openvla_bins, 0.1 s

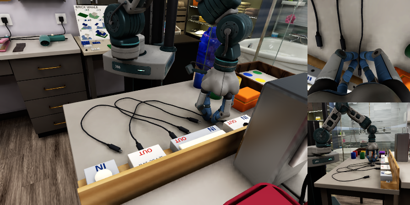R 186 40 602, -5 85 53, 96 -10 26, 14, tips 0 -16 158, 18 0 157, 0 16 158, -18 0 157. Base. Camera 360, 5 -85 -53

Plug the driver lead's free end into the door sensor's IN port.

128 128 128 128 128 128 7 128 130 128 127 128 128 128 127 128 130 128 128 128 128 128
